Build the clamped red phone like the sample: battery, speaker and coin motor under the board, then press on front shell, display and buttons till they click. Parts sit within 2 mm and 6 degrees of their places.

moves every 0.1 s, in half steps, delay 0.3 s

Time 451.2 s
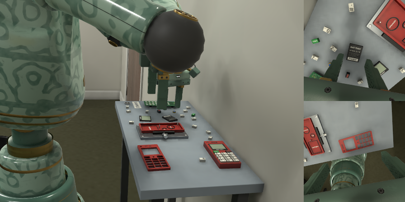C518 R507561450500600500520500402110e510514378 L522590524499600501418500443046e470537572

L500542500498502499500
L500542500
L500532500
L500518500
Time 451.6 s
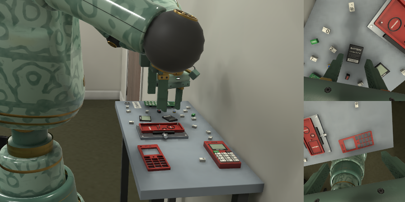C518 R507561450500600500520500402110e510514378 L522594524500600501418500443046e469538571

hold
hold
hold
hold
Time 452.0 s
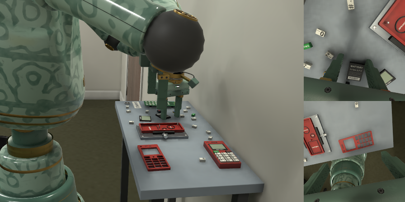C518 R507561450500600500520500402110e510514378 L522599524500600500417500444046e468541570

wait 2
L499482502
L497460503
L484448513501498498500
L470454525502496501500
L473478523502496501500
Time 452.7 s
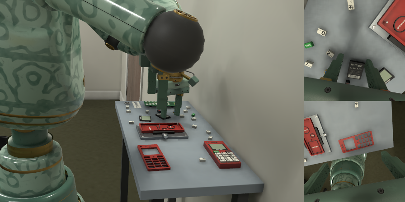C518 R507561450500600500520500402110e510514378 L522597524500600500417500444046e468540570

L480500516500496500500
L488506508
hold
hold
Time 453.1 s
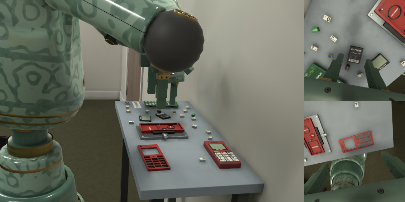C518 R507561450500600500520500402110e510514378 L517589528500600501419501442046e466536577

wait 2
L500522500
L500542500
L500542500
L500532500
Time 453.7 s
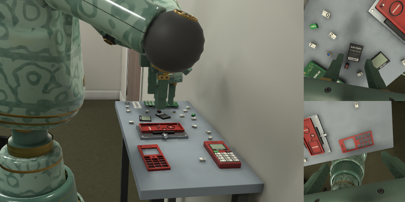C518 R507561450500600500520500402110e510514378 L516590529500600501419501441046e465537578

L498520499
L498508499
hold
hold
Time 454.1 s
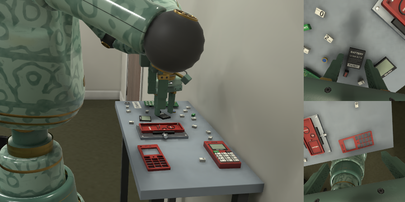C518 R507561450500600500520500402110e510514378 L517599529500600501419501441046e463540576

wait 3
L500500500500500500494
hold
L498498499
L498498499500500500494
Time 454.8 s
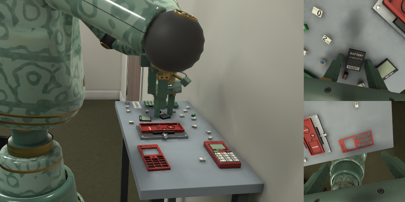C518 R507561450500600500520500402110e510514378 L516600529500600501419501441046e463541575

hold
L500500500500500500494
hold
hold
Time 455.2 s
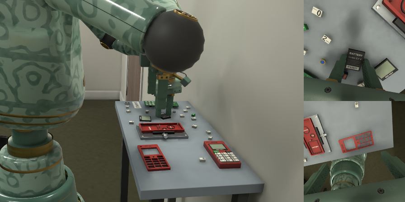C518 R507561450500600500520500402110e510514378 L516600529500600501419501441034e463541575

L500488500500500500504
L500466500
L498452495500496500500
L494450484500486500500e514488502
L487458462500464500500
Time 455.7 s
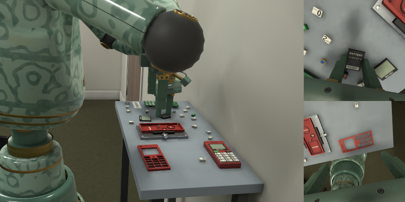C518 R507561450500600500520500402110e510514378 L516599529500600501419501441033e463540576

L478474433499440502500
L474486416499424502500
L472494411499418502500
L472498411500418500500
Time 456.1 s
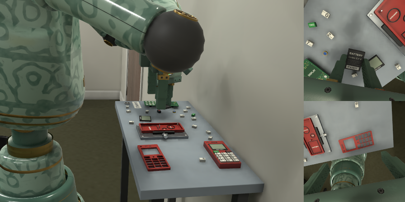C518 R507561450500600500520500402110e510514378 L516590526501600501425501434033e466538576

L470504410500418500500e525514439
L476508423497428501500
L482508443497446501500
L490504468500468500500
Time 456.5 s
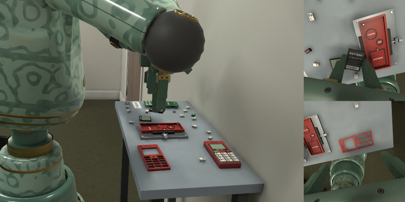C518 R507561450500600500520500402110e510514378 L510588505500600502479502402033e474538566

L495500487
L497500497498498499500
hold
hold
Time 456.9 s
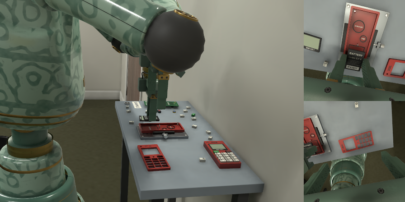C518 R507561450500600500520500402110e510514378 L506589492499600502520502402033e477540556

hold
L499518502
L499536502502500501500
L497530501
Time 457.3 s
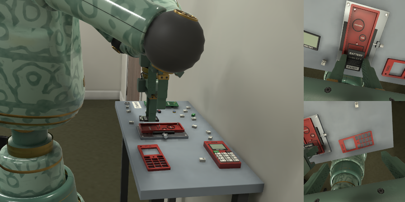C518 R507561450500600500520500402110e510514378 L506589492500600501521501402033e476541556

L498516499
L500508500
L500506500
hold
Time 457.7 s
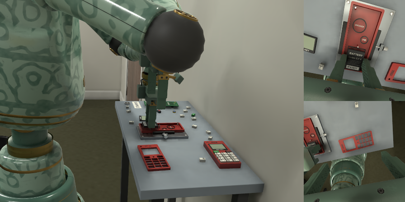C518 R507561450500600500520500402110e510514378 L505595492499600502521502402033e474543555

hold
hold
L500502500500500500510
L500502500500500500506
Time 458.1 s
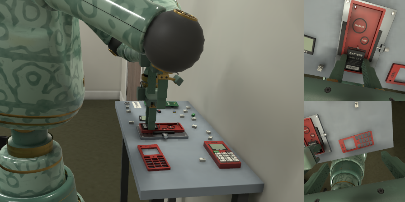C518 R507561450500600500520500402110e510514378 L505596492500600501521502402033e474543555

hold
hold
L500498500
L500494500
L499490502
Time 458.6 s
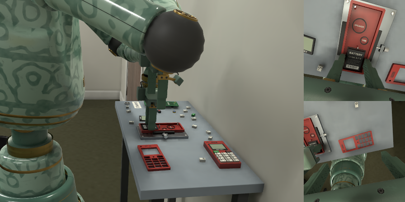C518 R507561450500600500520500402110e510514378 L505596492500600502521502402039e474544555

L497494501500498500500
L498498499500496500500
hold
hold
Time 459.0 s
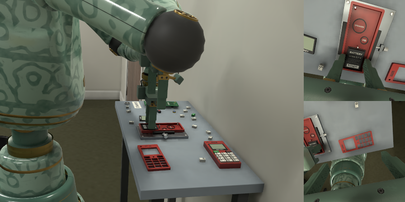C518 R507561450500600500520500402110e510514378 L506595492499600501521502402039e474543555

L499498502500500500473
hold
L500500500
hold
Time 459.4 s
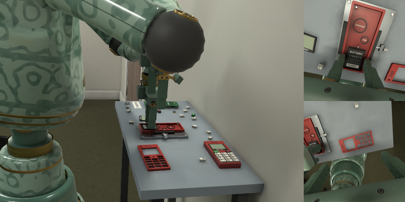C518 R507561450500600500520500402110e510514378 L505595492499600501523502403038e474543555

hold
L500504500
L500512500
L498518499
L498522499
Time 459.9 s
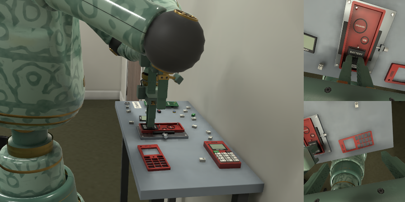C518 R507561450500600500520500402110e510514378 L505595492499600501523502403012e474543556

hold
L497524501
hold
hold
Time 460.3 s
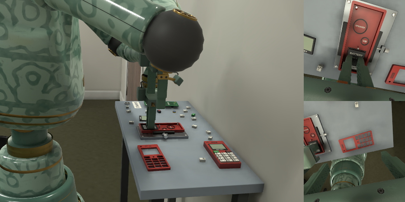C518 R506561450500600500520500402110e510514378 L506596492500600501523501403012e474543555

L497492501
L498464504e508488506
L496452516
L485460537501500498522
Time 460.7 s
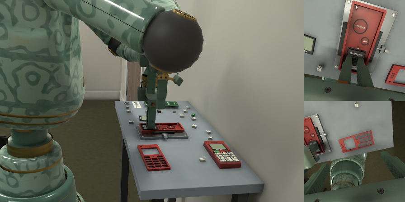C518 R506561450500600500520500402110e510514378 L506596492500600502523502403012e474543555

L473474575
L464484608500502500500
L458490623499502502500e427482608
L454494626e414480603
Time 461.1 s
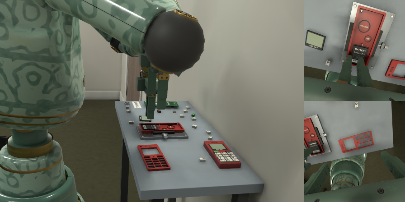C518 R507561450500600500520500402110e510514378 L505589495500600501523502403012e475540560

L455502624
L455508624502502501500
L454514626
L457518621
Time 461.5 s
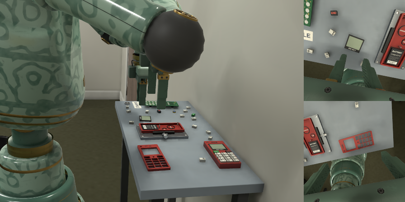C518 R507561450500600500520500402110e510514378 L495586521500600501522501402034e460536583

L466516592
L477512562
L489506532
hold
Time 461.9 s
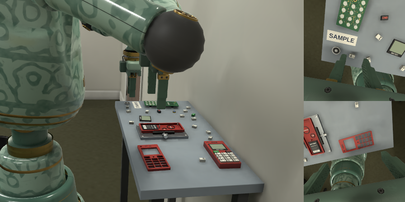C518 R507561450500600500520500402110e510514378 L485588548500600501521501402034e438525600

hold
L501500498500502500500
hold
hold
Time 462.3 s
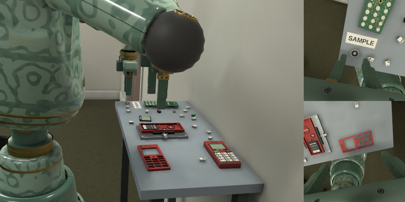C518 R507561450500600500520500402110e510514378 L482590557500600501521501402034e431520604

L498524499
L497544501
L500544500
L500534500500498500500
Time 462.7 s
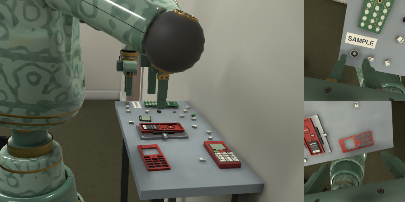C518 R507561450500600500520500402110e510514378 L482590557500600501520501402034e431520604

L498518499
L498506499
L500502500
hold
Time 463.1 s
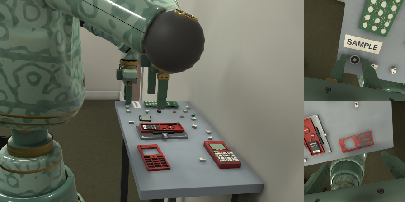C518 R507561450500600500520500402110e510514378 L482599557499600501521502402034e431525602

hold
hold
hold
L498498499500500500494
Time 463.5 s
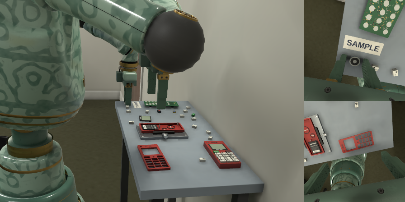C518 R507561450500600500520500402110e510514378 L482600557500600502521502402034e431525602

hold
L500500500500500500494
L500500500
L500500500500500500494
hold
L500498500500500500494
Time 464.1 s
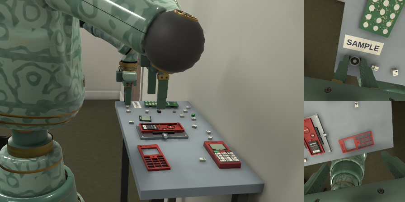C518 R507561450500600500520500402110e510514378 L482600557500600502521502402024e431525602

hold
L498488499
L498466499
L505452493500506500500
L515452478500518500500
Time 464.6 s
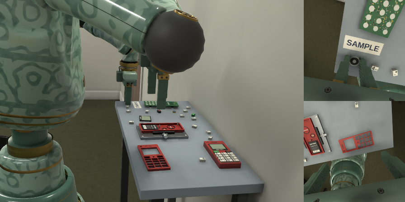C518 R507561450500600500520500402110e510514378 L482600557500600501521502402020e431525602

L532460448500538500500
L555472414500564500500
L571484391500582500500
L576490384500586500500
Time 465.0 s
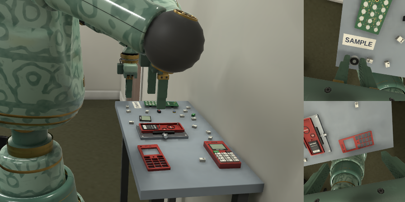C518 R507561450500600500520500402110e510514378 L484591555500600501515501401020e433523603

L574492384500586500500e606540405
L574498384500586500500e595534396
L574504384499586497500e582524391
L574510384499586497500e571518386
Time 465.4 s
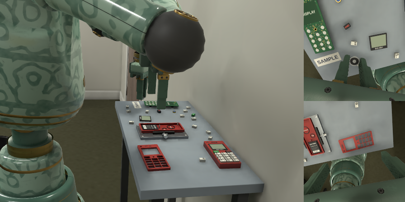C518 R507561450500600500520500402110e510514378 L498587533499600501460501408020e455532589

L563512400499574497500e554512397
L545508428499554497500e534506423
L527506457499532497500
hold
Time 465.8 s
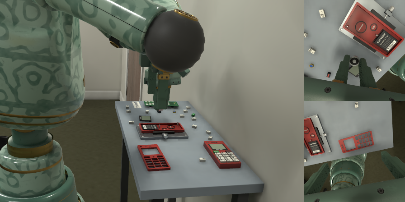C518 R507561450500600500520500402110e510514378 L515588508499600502412500453020e474538565

hold
L499500502
hold
hold
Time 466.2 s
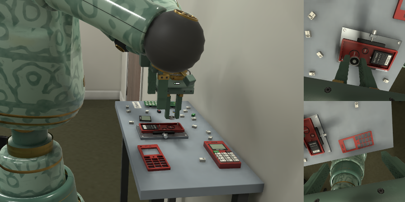C518 R507561450500600500520500402110e510514378 L522589497500600502402500479020e479539553

L499520502
L499538502
L497532501
L500516500
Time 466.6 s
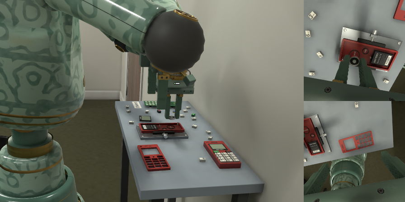C518 R507561450500600500520500402110e510514378 L522590497500600501402500478020e479539553

L500510500
L498508499
L498506499
hold
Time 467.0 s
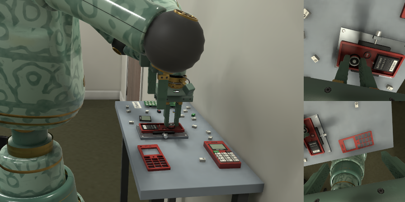C518 R507561450500600500520500402110e510514378 L522596497500600502402500478020e477541552

hold
L500502500500500500510
L500502500500500500504
hold
hold
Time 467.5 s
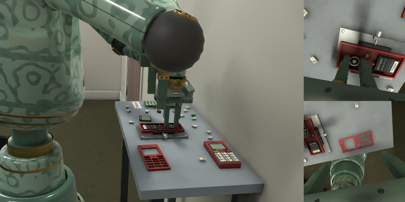C518 R507561450500600500520500402110e510514378 L522597497500600502402500478020e477542552

L500490500
L500472500
L501460509
L502458522
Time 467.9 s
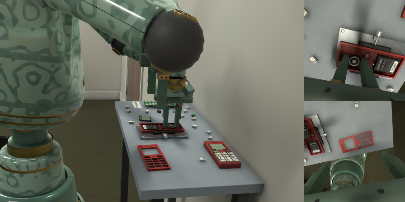C518 R507561450500600500520500402110e510514378 L522597497500600501402500478025e477542552

L506466548
L510478580
L513488600e473490565
L513496605e468494562
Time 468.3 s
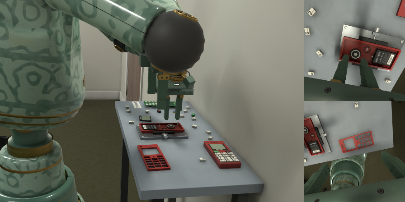C518 R507561450500600500520500402110e510514378 L522591498500600502402500478024e479538555

L513506605500498500500e466494557
L513514605e464494550
L512518592e469496539
L507516568e479498526
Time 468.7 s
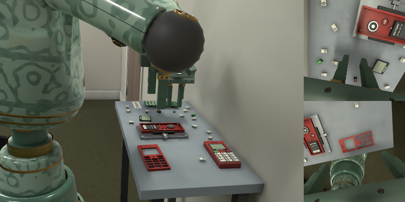C518 R507561450500600500520500402110e510514378 L525586519500600501402500478024e474536569

L504510538e488500512
L502502516
hold
hold
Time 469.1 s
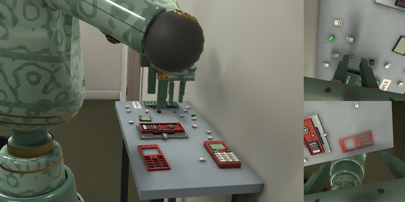C518 R507561450500600500520500402110e510514378 L527589539500600501403500477024e467535578

hold
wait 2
L500522500500498500500
L500544500
L499546497500498500500
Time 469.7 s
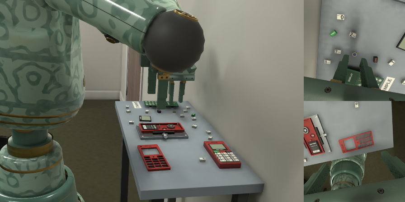C518 R507561450500600500520500402110e510514378 L527590541500600501403500477024e466535578

L498532499
L498518499
L498508499500500500500
hold
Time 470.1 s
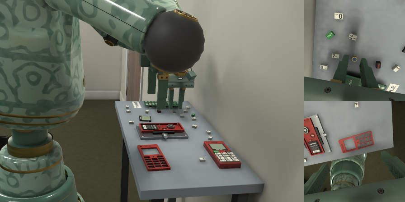C518 R507561450500600500520500402110e510514378 L527597541500600501403500476024e465538576

hold
hold
hold
hold
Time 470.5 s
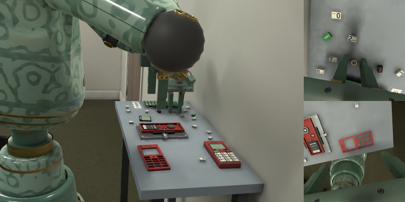C518 R507561450500600500520500402110e510514378 L527600541500600501403500476024e465539575

L500498500500500500494
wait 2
L500500500500500500494
hold
L500500500500500500496
hold
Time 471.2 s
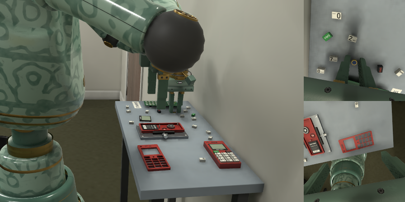C518 R507561450500600500520500402110e510514378 L527600541500600501403500476012e465539575

L498498499
L498486499
L499466502500500500497
L499452493500500500497
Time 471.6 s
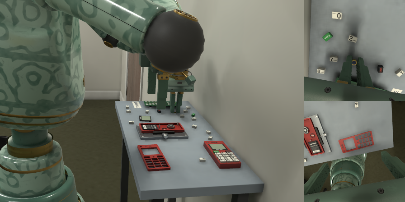C518 R507561450500600500520500402110e510514378 L527600541500600501403500476011e465539575

L495450476500500500497
L487458447500500500497
L479470409500502500497
L477482384500502500497
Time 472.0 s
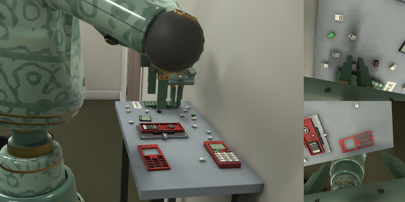C518 R507561450500600500520500402110e510514378 L527593540500600501403500476011e466536577

L474492379499502502497
L474500379499502502497e532518427
L472508378500502500497
L476510395500502500497
